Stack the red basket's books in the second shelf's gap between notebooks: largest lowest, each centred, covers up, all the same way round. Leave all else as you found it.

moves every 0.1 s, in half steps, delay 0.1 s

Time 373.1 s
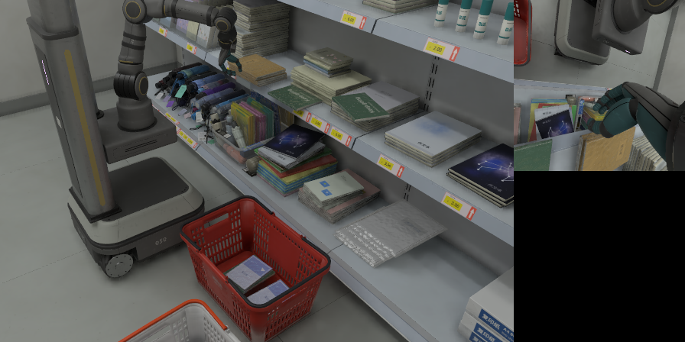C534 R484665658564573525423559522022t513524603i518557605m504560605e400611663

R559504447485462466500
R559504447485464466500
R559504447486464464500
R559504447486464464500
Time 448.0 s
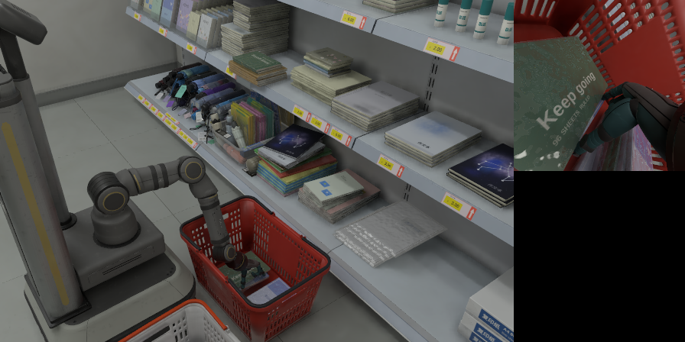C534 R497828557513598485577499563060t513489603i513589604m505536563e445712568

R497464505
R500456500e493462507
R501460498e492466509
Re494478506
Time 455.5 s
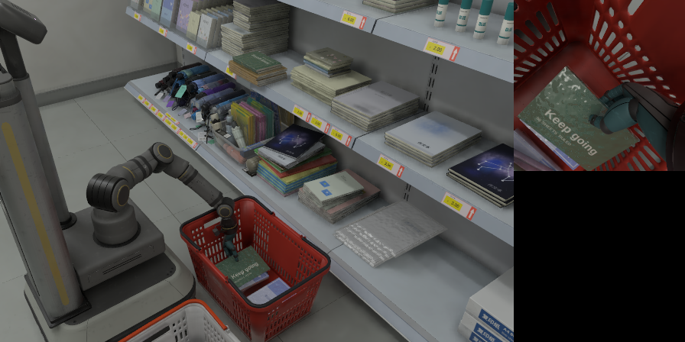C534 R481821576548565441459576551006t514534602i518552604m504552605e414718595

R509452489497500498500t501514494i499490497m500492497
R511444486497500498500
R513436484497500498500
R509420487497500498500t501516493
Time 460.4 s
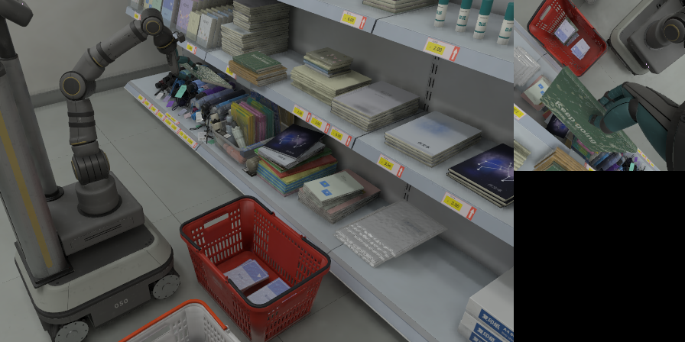C534 R443648626572544553464590474005t514533603i518551604m504550604e355649601

B504548496
B503538496
Rt501517493i500492498 B502527497
B501515499
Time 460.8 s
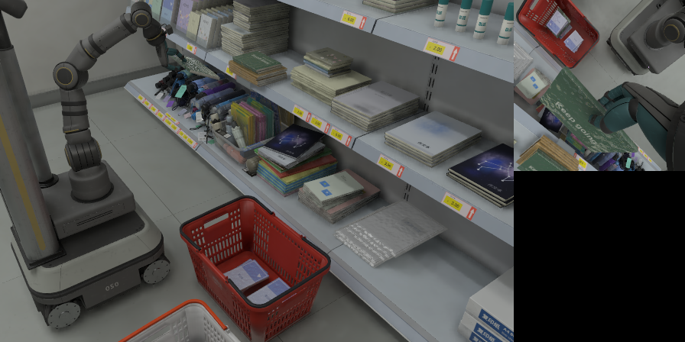C534 R436648639573544552464590475005t514533603i518551604m504550604e347649615

hold
hold
hold
hold
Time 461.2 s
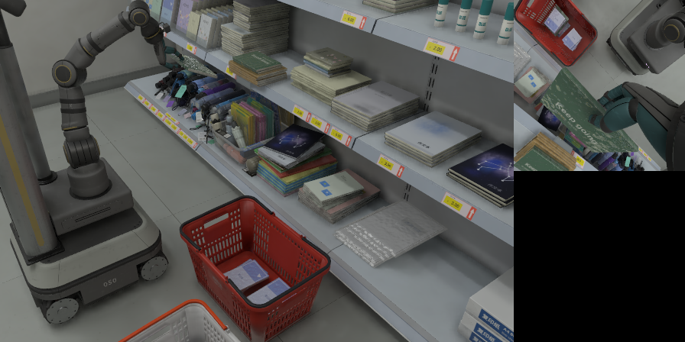C534 R434648641573544552464590475005t514533603i518551604m504551605e346649616

B501500500
B507502500
B518507500
B531512500
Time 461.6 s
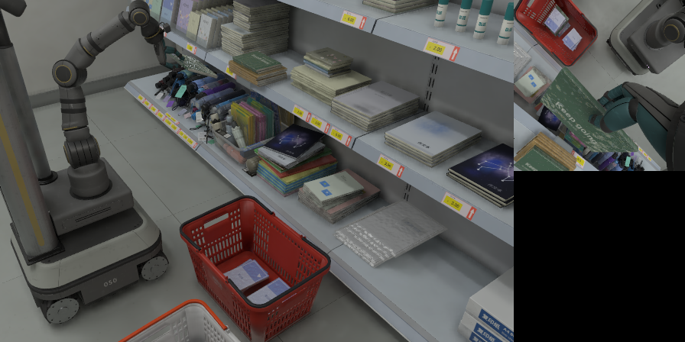C534 R436647643573544552464590475005t514533603i518551604m504551605e348649619

B543516500
B552518500
B557520500
B559521500
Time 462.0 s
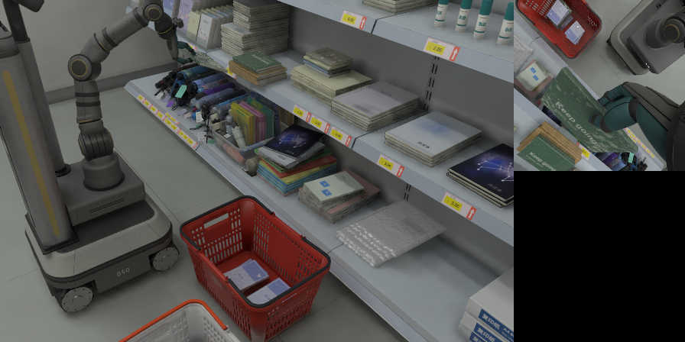C534 R447648659573544552464590475005t514533603i518551604m504551605e360649637

B558521500
B555520500
B547517500
B537513500
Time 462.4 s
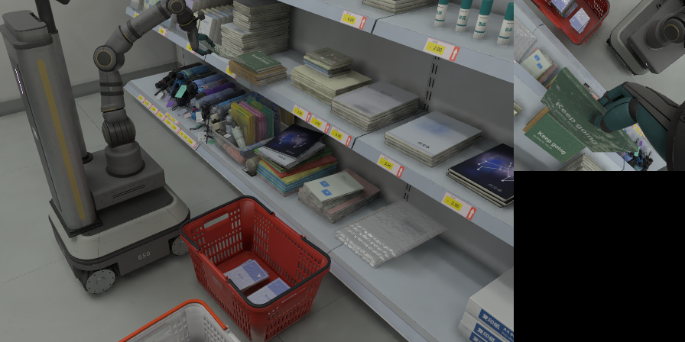C534 R463648682573544552464590475005t514533603i518551604m504551605e374649657

B525509500
B512504500
hold
hold
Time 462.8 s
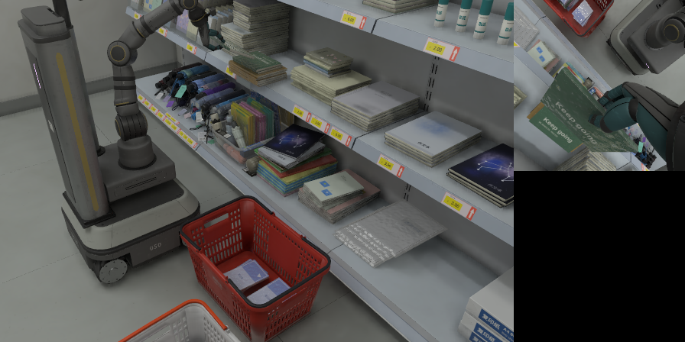C534 R467648688573544552464590475005t514533603i518551604m504551605e378649663

hold
hold
R513512513504500493500
R527528525506500485500
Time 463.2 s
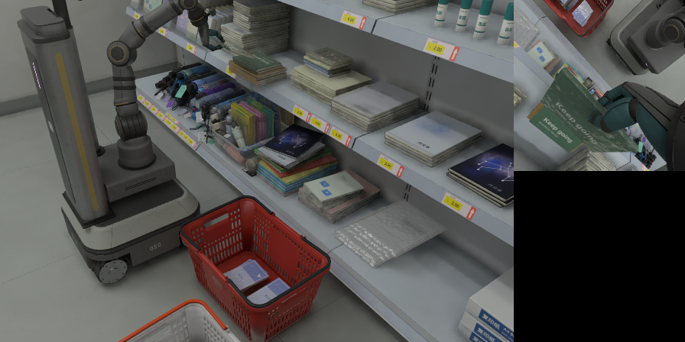C534 R467648687573544552464590475005t514533603i518551604m504551605e378650663

R543546542511500474500
R556560551513498466500
R562568557515498462500
R560572556515498462500t500517491m500494498e465516524
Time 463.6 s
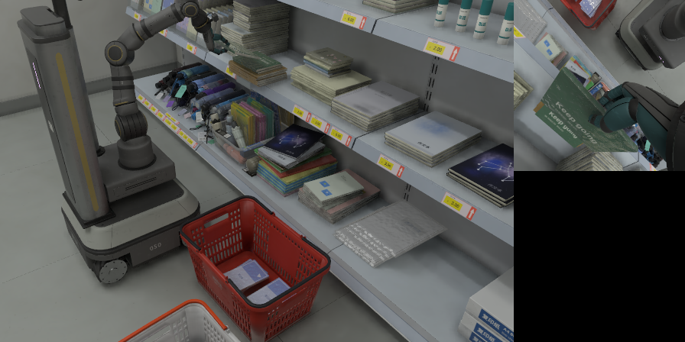C534 R475656695578528556479596481005t514533603i518551604m504551605e372652668

R550572546515500467500e468514516
R537570531515502471500e468510507
R524564519513502478500
R514558508511502481500
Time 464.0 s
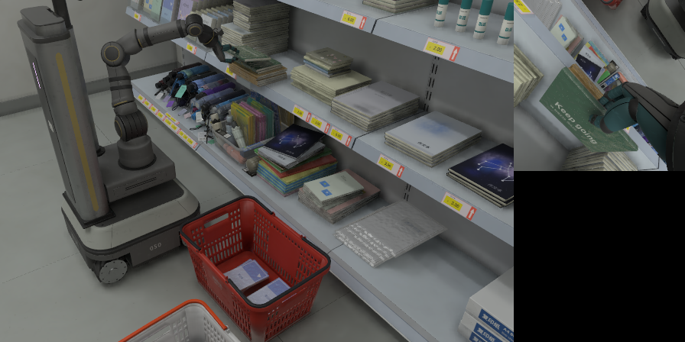C534 R481666702581511557495599489005t514534603i518551604m504551605e368654670

R507546504508500486500
R503536502506500490500t501513495i499494498m500495498
Rt500504498i500498499m500498499
Rt500499500i500501500m500501500
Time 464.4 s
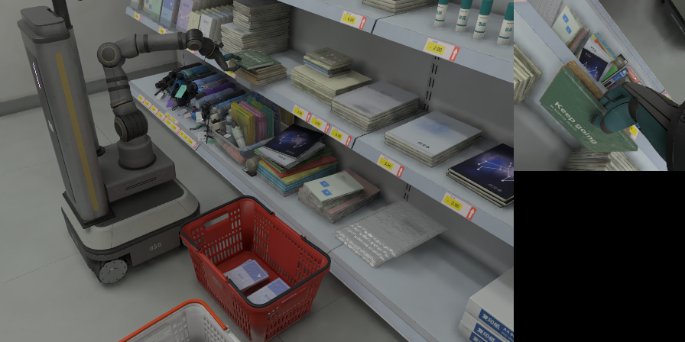C534 R482672702582503557501600492005t514533603i518552604m504551605e365654669

Rt500499500
Rt500499500i500502500m500502500
R501500498t500498500i500502500m500502500
Rt500496500i500504500m500504500
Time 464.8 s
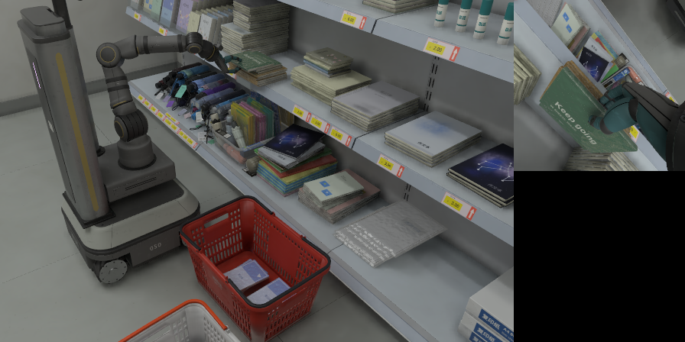C534 R482673702582503557502600493011t514531603i518555605m504554605e365654669

hold
Rt500495500
Rt499495501i500500501
Rt499495501
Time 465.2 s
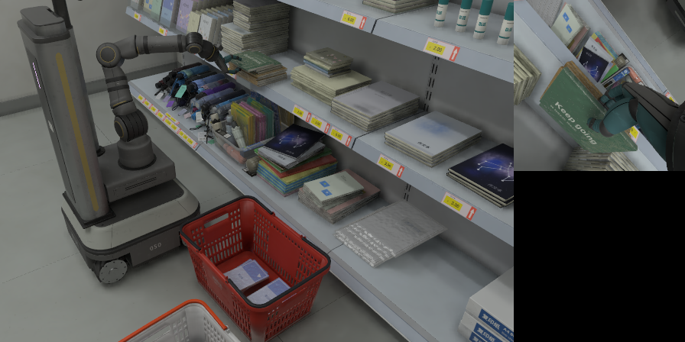C534 R482673702582503557502600493019t513525603i518558605m504557605e365654669

Rt499496501
hold
Rt500498501
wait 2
R484500488
R468500476t500498500i500502500m500502500
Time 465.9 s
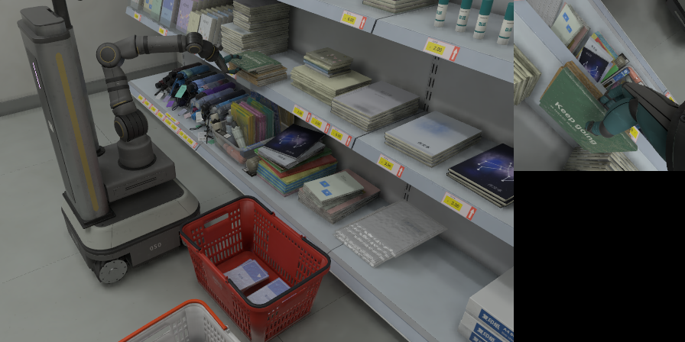C534 R482673702582503557502600493023t513522605i518557606m504557605e364655669

R454502468501500503500t500492500i500508500m500508500
R450504466498500508500t500492500i500508500m500508500
R461512472492500521500m500506500
R472520481485500533500e511496502
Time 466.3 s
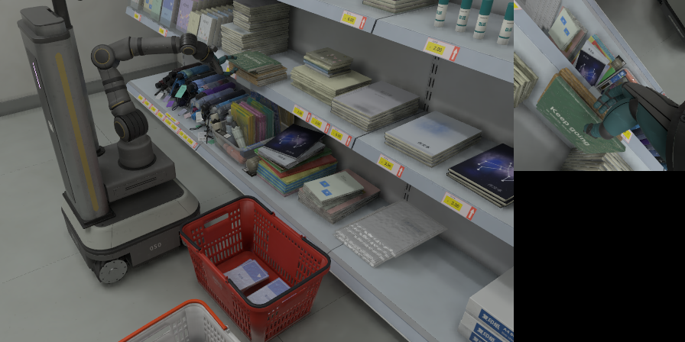C534 R475674697582505557500600492036t512515605i518564606m504564605e358657670

R484524488482500543500
R491524492481502544500
R506518501484502535500
R521512512490500522500
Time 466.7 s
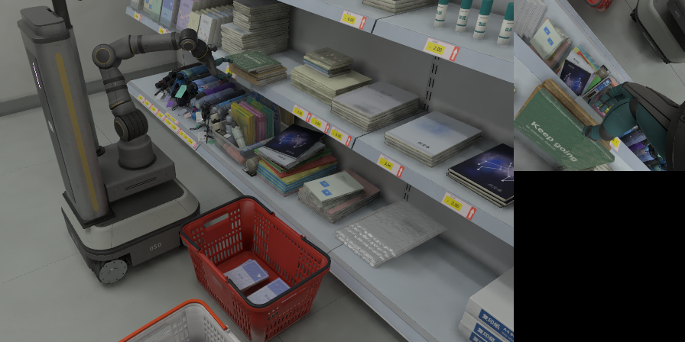C534 R472678695579527555479596483039t512514605i518565606m503565605e364655670

R532506521496500511500
R537502524
R539500528
R540500526e542490492
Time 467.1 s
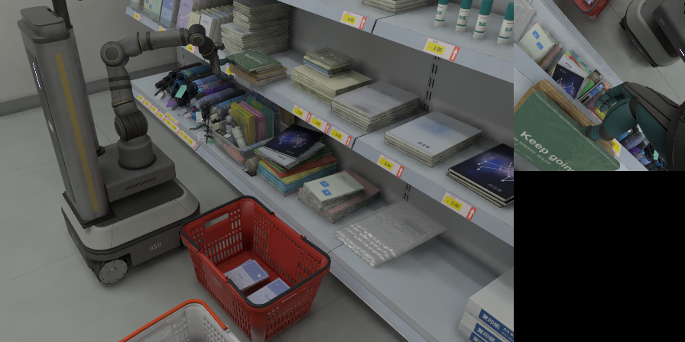C534 R477679698577535554472594480039t512513605i518565606m503565605e371653670

R533500522
R525500517
hold
R505498503
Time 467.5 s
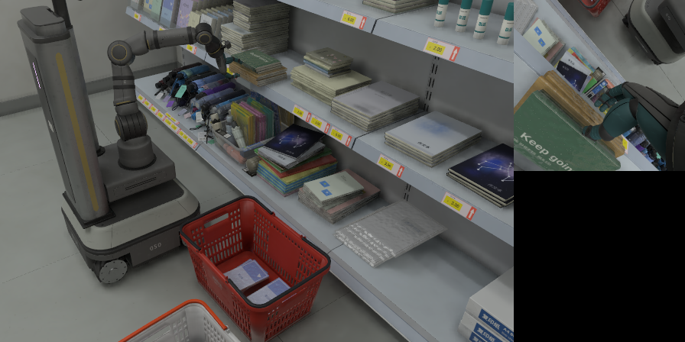C534 R482679702577535554472594480039t513514605i518565606m503565605e376652669

R491488492
R476474481
R469452475498500503500
R468430472496500507500
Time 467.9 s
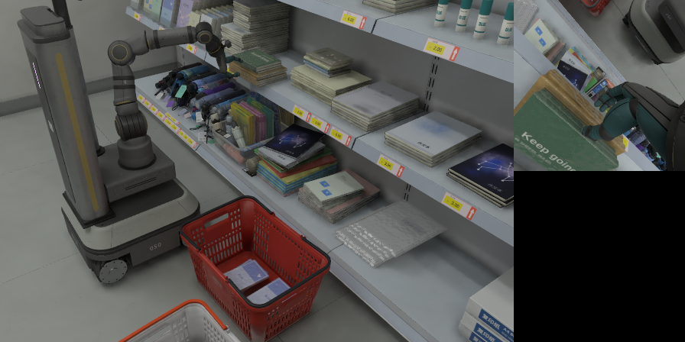C534 R480677701577534554472594480039t512514605i518565606m503565605e374652669

R471406471491500511500
R473388470489500514500
R478382471488500516500e559490483
R480386472489500514500e570492479
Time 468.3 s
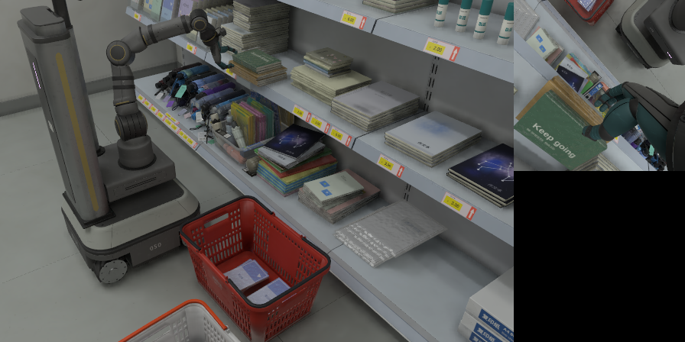C534 R475663696574541553466591476039t512514605i518565606m503566605e379651667

R483400474492500514500e572496480
R484418479494500510500
R490444485496500507500
hold
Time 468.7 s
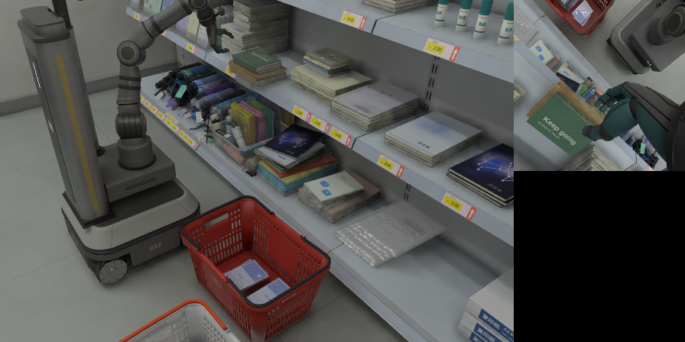C534 R472647692571550550460587471039t512514605i518565606m503566605e389650665

hold
hold
hold
hold
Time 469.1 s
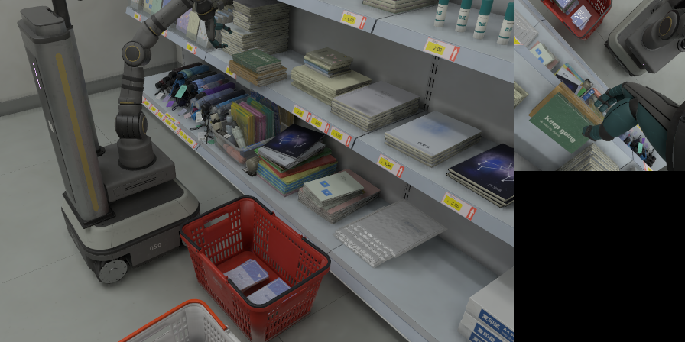C534 R471645692571550550459587471039t512514605i518565606m503566605e391651664

B499500500
B493498501
B483494502
B470489503
B458485503
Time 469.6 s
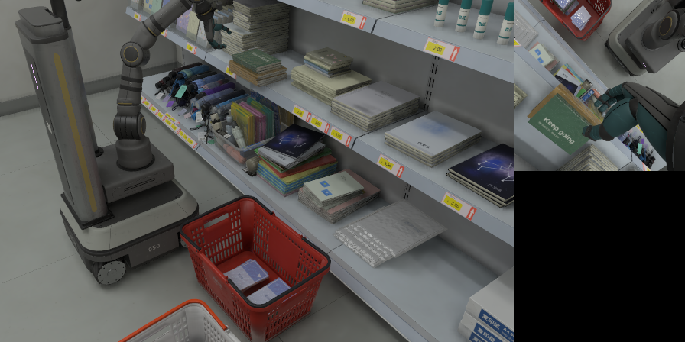C534 R469645688570550550459586471039t512514605i518565606m503566605e387651659

B449481504
B443479505
B440478506
B440479506
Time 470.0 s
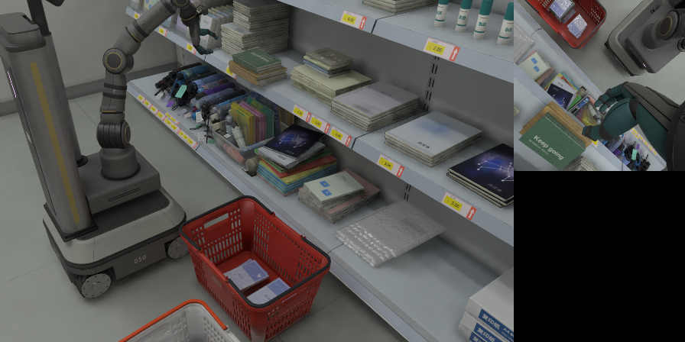C534 R453645667570550551460587470039t512514605i518565606m503566605e372651638

B443479505
B448481505
B456484504
B467489503
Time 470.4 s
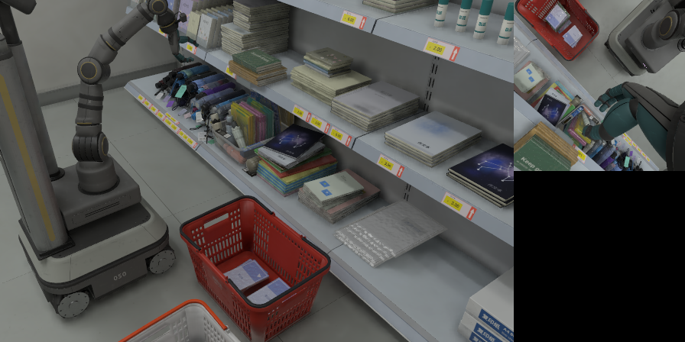C534 R440645651569550552460587470039t512514605i518565606m503566605e359651619

B480493502
hold
hold
hold
